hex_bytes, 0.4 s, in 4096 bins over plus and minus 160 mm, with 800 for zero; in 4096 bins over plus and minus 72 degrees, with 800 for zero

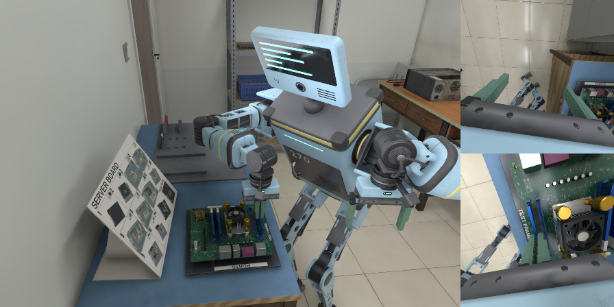R 89 673 820, 0 100 0, -99 0 -11, 5. L 347 526 603, 1 100 0, -100 1 8, 110. Base. Camera 751, 0 48 88, 100 1 0

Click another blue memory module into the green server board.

8017FA872800800800FED800800800800800800000800800800
